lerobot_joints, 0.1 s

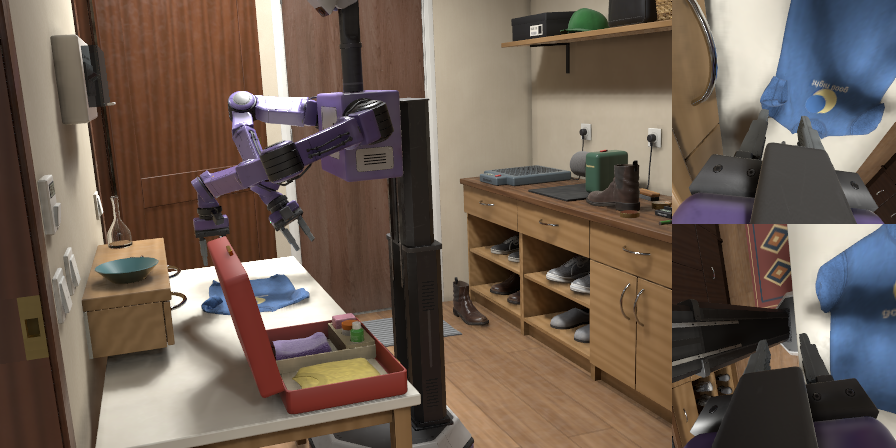R joints 104 18 43 122 -45 -32 -20, 235 -2 145, -44 36 -83, 90 10 -43, 43. L joints 76 25 84 86 -75 -92 1, 508 68 141, 0 0 -100, -100 -1 0, 43. Torso joints 807. Base. Camera 605 2077 619, -22 -96 -20, -97 24 -7
{"right_j1.pos": 103.7, "right_j2.pos": 18.4, "right_j3.pos": 43.1, "right_j4.pos": 121.6, "right_j5.pos": -45.0, "right_j6.pos": -32.3, "right_j7.pos": -20.3, "right_grip.pos": 46, "left_j1.pos": 75.6, "left_j2.pos": 25.4, "left_j3.pos": 83.7, "left_j4.pos": 86.2, "left_j5.pos": -75.2, "left_j6.pos": -91.8, "left_j7.pos": 0.9, "left_grip.pos": 46, "t1.pos": 807.5, "forward.pos": 0.0, "left.pos": 0.0, "turn_left.pos": 0.0}

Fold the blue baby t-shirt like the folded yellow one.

{"right_j1.pos": 103.9, "right_j2.pos": 19.7, "right_j3.pos": 40.7, "right_j4.pos": 121.8, "right_j5.pos": -61.7, "right_j6.pos": -39.3, "right_j7.pos": -4.1, "right_grip.pos": 46, "left_j1.pos": 75.6, "left_j2.pos": 25.4, "left_j3.pos": 83.7, "left_j4.pos": 86.2, "left_j5.pos": -75.2, "left_j6.pos": -91.8, "left_j7.pos": 0.9, "left_grip.pos": 46, "t1.pos": 807.7, "forward.pos": -0.2, "left.pos": 0.0, "turn_left.pos": 0.0}
